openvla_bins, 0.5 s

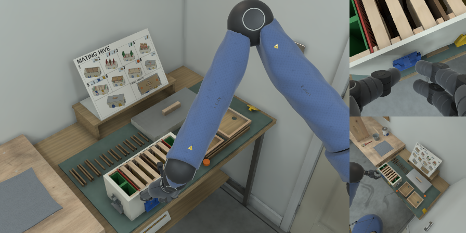R -66 289 1259, -26 41 88, 94 -9 32, 18, tips 0 -21 177, 15 20 178, -15 19 178. Base. Camera 1189, -1 -75 -66

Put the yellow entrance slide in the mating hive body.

145 120 134 124 123 119 48 128 121 128 128 134 128 128 135 128 128 128 128
